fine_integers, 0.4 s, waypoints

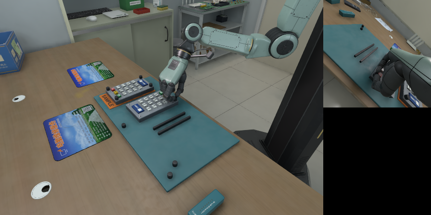R 555 44 40, 0 0 -100, 74 67 0, 0, tips 22 42 129, 25 69 130, 8 52 83, -13 49 74. Base. Camera 656 705 522, -6 -78 -62, -100 9 -2
55487,4433,4036,-12710,-28698,63,1,2215,4162,12858,2452,6929,13049,846,5216,8265,-1325,4851,7352,0,0,0

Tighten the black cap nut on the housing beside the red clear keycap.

55412,4363,3945,-19482,-24794,-107,0,2307,4898,12515,2541,6389,12838,846,5216,7864,-1326,4965,7005,1,-1,-10
